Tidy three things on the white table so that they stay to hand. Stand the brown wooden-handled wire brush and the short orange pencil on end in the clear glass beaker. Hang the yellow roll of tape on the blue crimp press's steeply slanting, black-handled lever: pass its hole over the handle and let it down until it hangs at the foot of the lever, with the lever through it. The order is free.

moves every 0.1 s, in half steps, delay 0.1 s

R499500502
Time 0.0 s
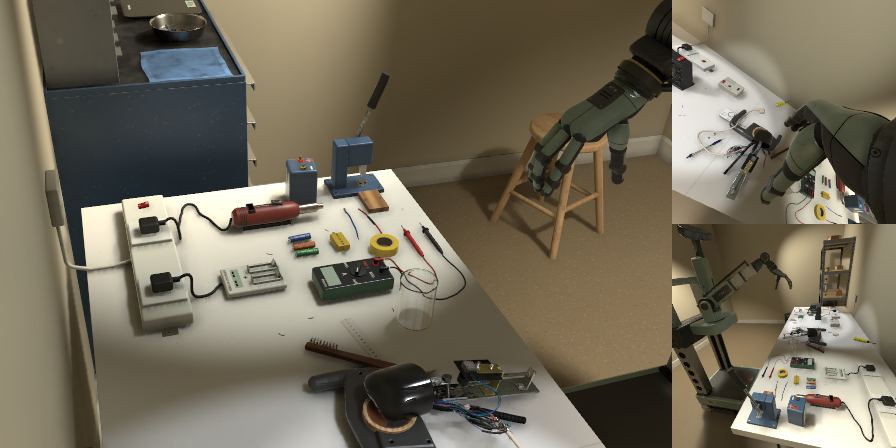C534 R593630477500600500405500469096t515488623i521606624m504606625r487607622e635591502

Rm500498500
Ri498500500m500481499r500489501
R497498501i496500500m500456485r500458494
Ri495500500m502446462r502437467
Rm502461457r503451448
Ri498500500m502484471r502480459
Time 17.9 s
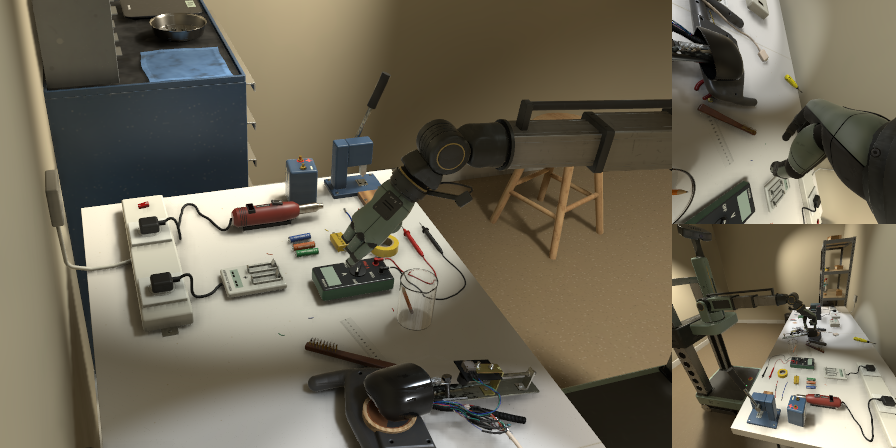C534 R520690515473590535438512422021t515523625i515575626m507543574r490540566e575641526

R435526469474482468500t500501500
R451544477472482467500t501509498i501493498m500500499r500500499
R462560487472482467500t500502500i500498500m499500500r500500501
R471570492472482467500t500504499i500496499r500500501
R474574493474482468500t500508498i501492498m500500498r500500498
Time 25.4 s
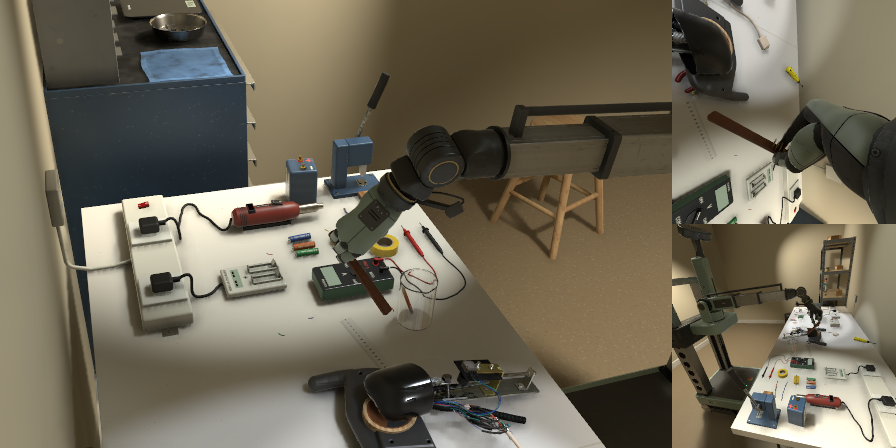C534 R516683508470576558434528430002t517535624i516559625m506545562r490543556e570636508

R567500545535512529500
R568504546535514529500
R570502547534514531500
R567498548533514528500
R559488542530512524500
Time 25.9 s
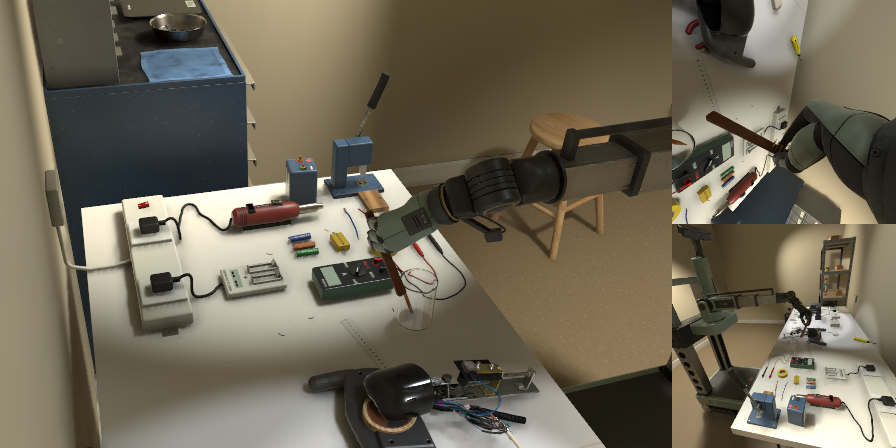C534 R530681519463550578421527445002t517535624i516560625m506545562r490543556e592645505

R547480535525510522500
R529482522516506513500
hold
hold
hold
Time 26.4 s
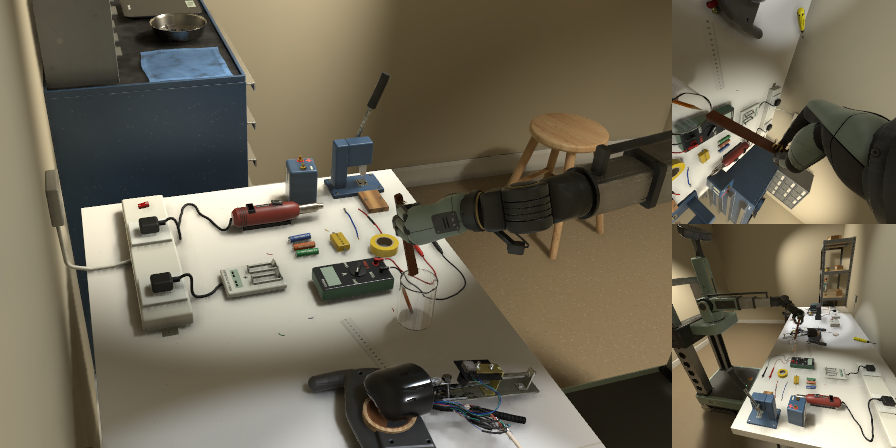C534 R540677525463532587414523455002t517535624i516560625m506545562r490543556e604651505

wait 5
R499500502
hold
hold
R499516502503500495500
R501534503503500490500
R504560502503500490500
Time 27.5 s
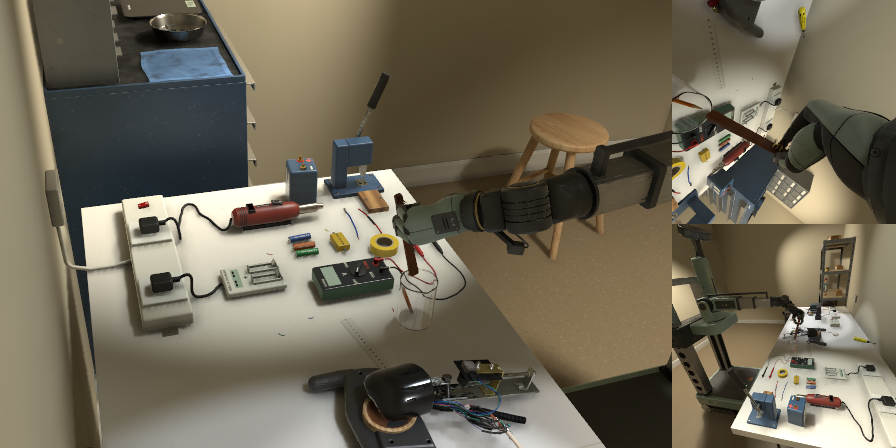C534 R540678526463531587414524455002t517535624i516560625m506545562r490543556e604651505

R509580500502502492500
R512590499
R512590499499500497500
R511578501
R508560502
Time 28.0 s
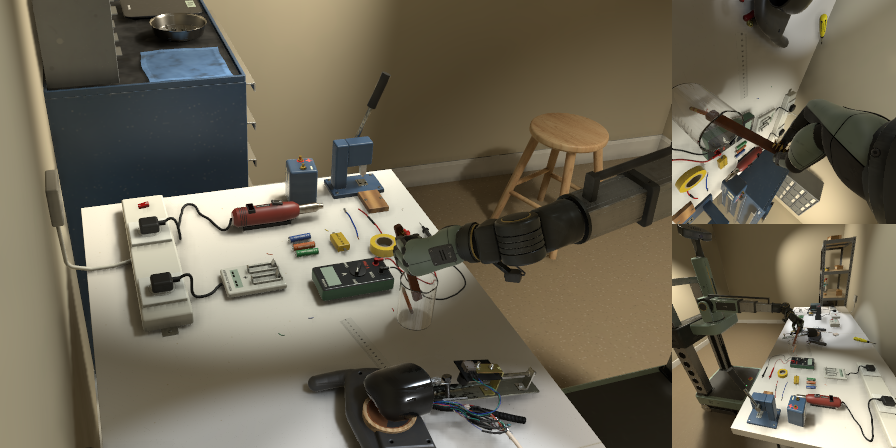C534 R542693526465531588415530456002t517535624i516560625m506545562r490543556e604664505

R504538500
R503522499t499512496i502487495
hold
hold
R499500502
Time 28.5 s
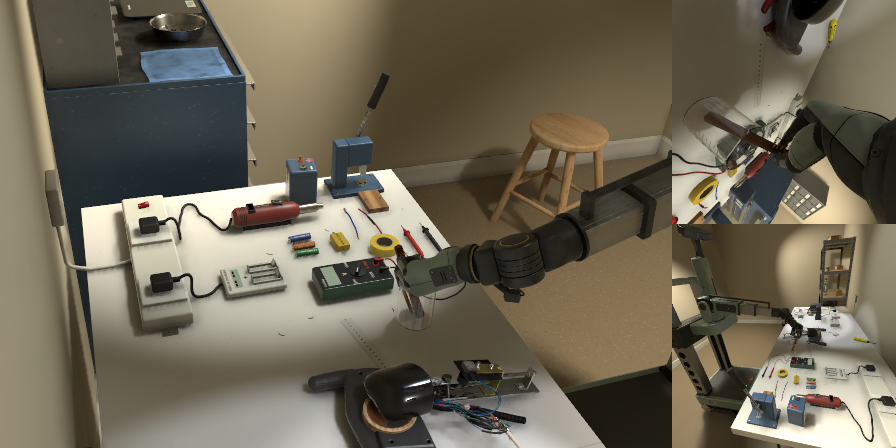C534 R543704526465532588415530455002t516535624i516559625m506545562r490543556e605672505

hold
hold
Rt501506498i501494498
Rt501500500i500499500
Rt500499500i500501500
hold
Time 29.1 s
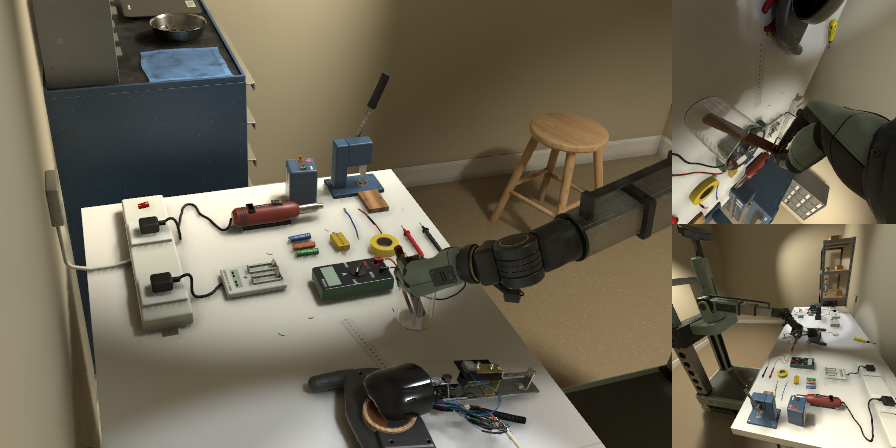C534 R543704526465532588416530455003t516534624i516560625m506545562r490543556e605672505

Rt499500500i500501500
Rt500499500
Rt500495500i500505500m500500501
Rt499491500i499509500m500500502r500498505
Rt499489500i499511500m500499507r500497506
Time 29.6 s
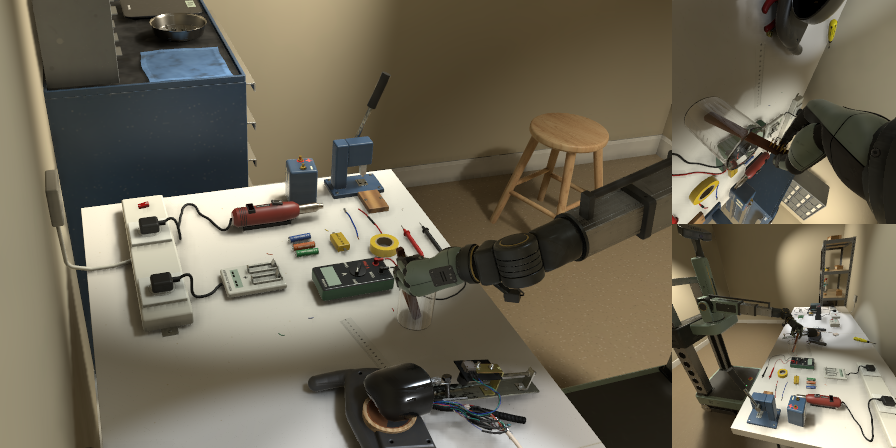C534 R543704526465532588416530455008t516531624i516563625m506545563r490543556e605672505

Rt500490500i499509500r500498506
Rm500500506r500500505
Rm500500505
Rm500500504r500500502
Rr500500501
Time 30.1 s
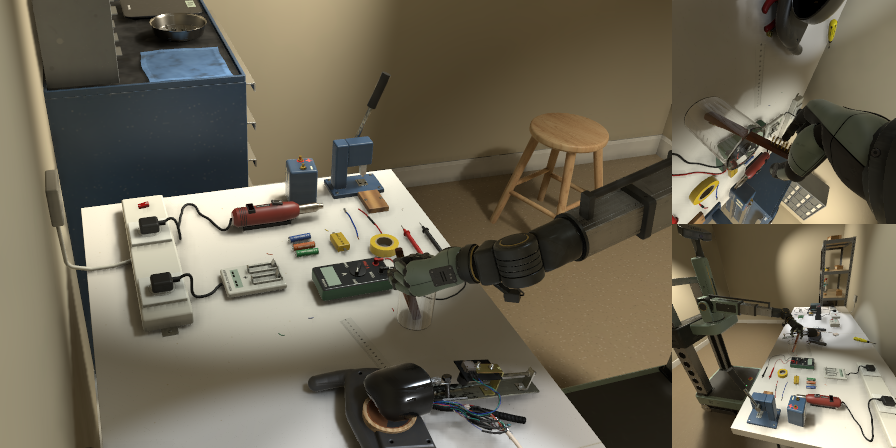C534 R543704526465532588416530455026t515519624i515575625m506544571r490540565e605672505

R502496496r500500501
R505490487m500500501
R509478473
R515464458
R517440457
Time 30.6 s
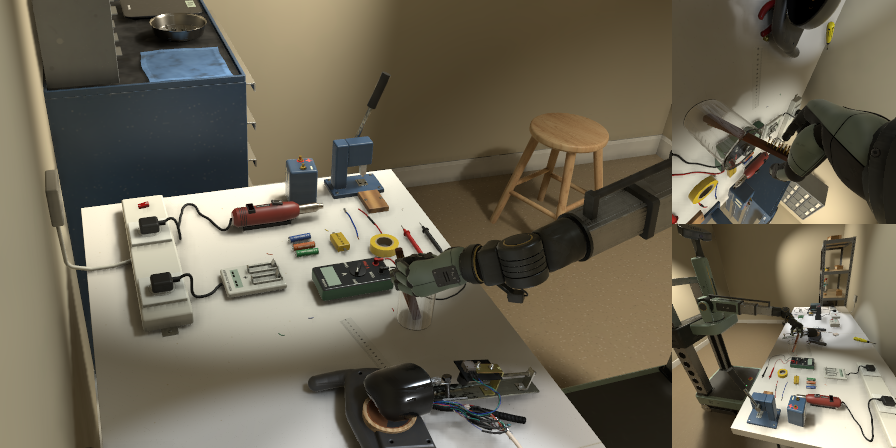C534 R544702523465532588416530455026t515518624i515575625m506544574r490540566e606670503

R515414467
R508408480
R504422488
R500450496
hold
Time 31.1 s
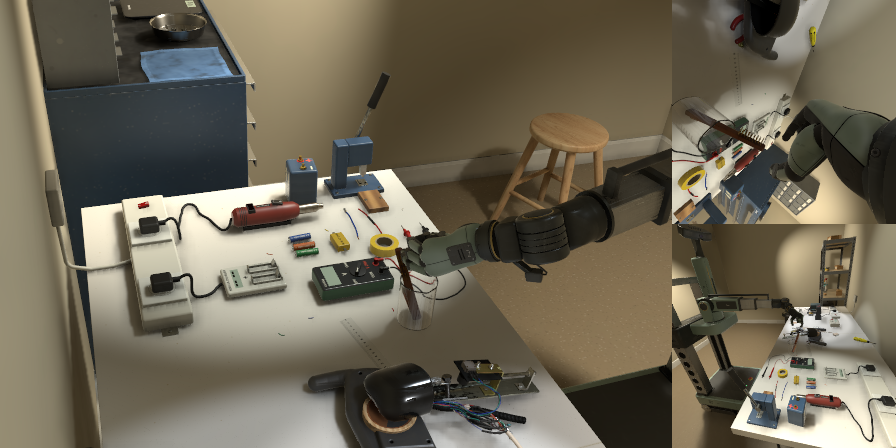C534 R547686517465533588416530455026t515518624i515575625m506544574r490540566e608657497

hold
R500498500
hold
hold
R499500511496504503500t500496500i500504500
R498498521490508506500t500493500i500507500
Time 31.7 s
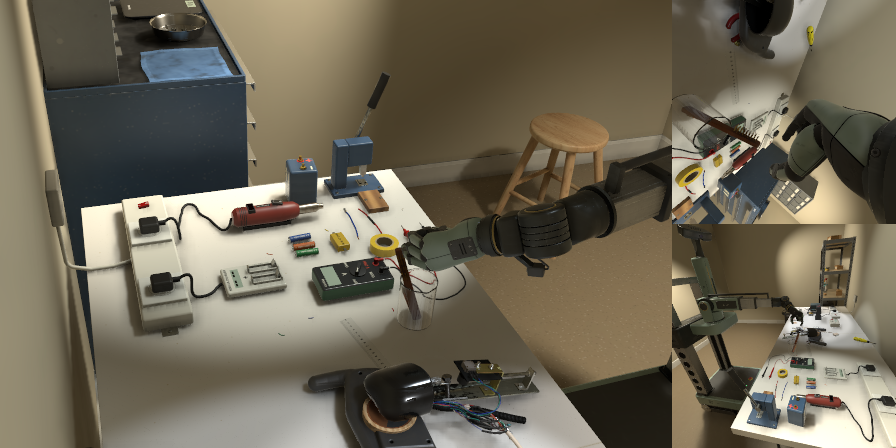C534 R547683516465532588416530455026t515518624i515576625m506544574r490540566e608654497

R500498538481514511500t500490500i500510500
R500498552473518513500t500489500i500510500
R500498561469522516500t500489500i500511500
R500498565469524518500t500491500i500508500
R500496565469524518500t500495500
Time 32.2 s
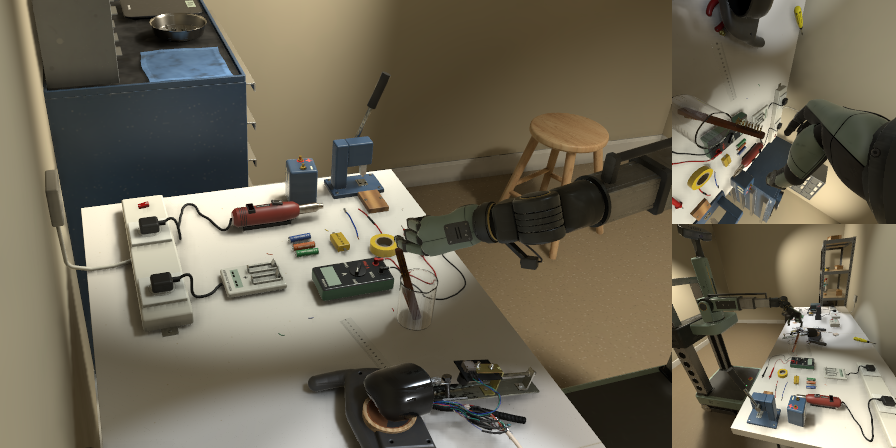C534 R547684525472543586409517462047t515504624i515590625m506544574r490540566e608653504

R500496565469524518500
R500496565466524518500
R502496566466524518500
R502496566469524518500
R502496566469524518500
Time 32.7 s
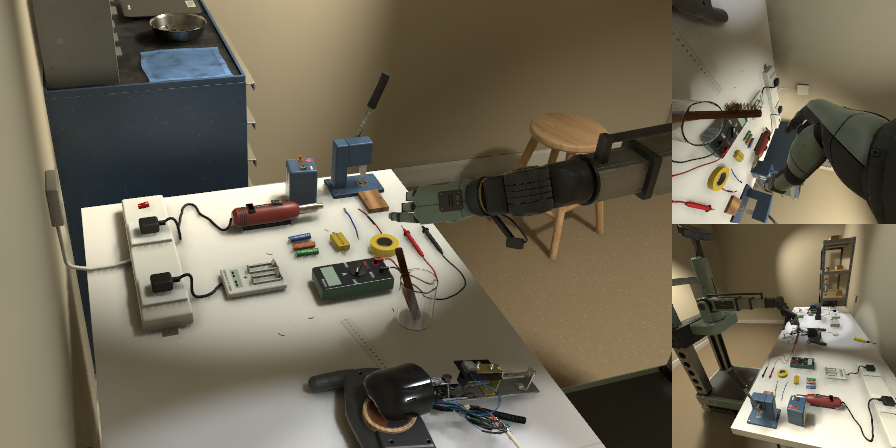C534 R548684539480561577403495478054t515499624i515594625m506544574r490540566e608651517

R502496566469524518500
R502496566469524518500
R502496566469524518500
R502496566467524517500
R502496566466524518500
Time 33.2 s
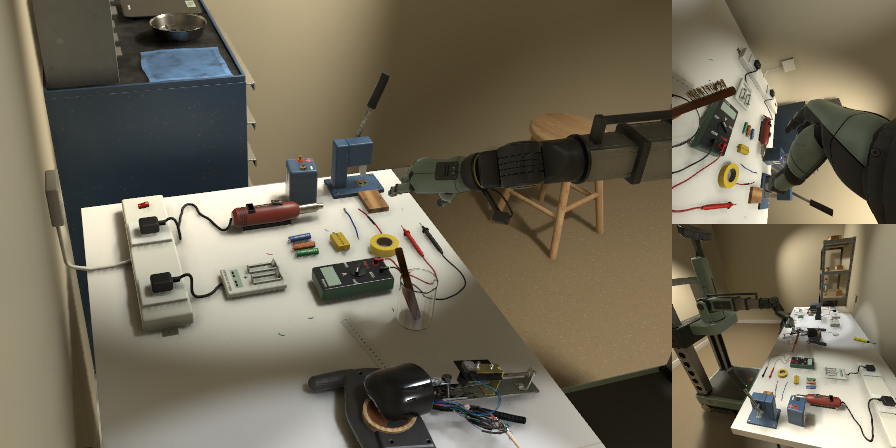C534 R549684553484576563402479500054t515499624i515594625m506544574r490540566e609649531

R502496566468524519500
R502498566469524518500
R503500564469524518500
R502504562469524518500
R505508556469526518500
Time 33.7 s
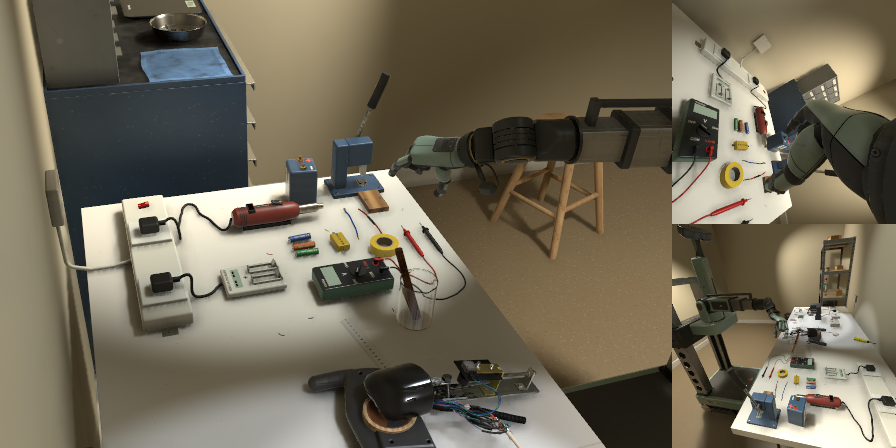C534 R549684567482588545408469525054t515499624i515594625m506544574r490540566e610647544

R503514551469524518500
R503518547467524517500
R503524542469524518500
R502530535469524518500
R503536529469524518500
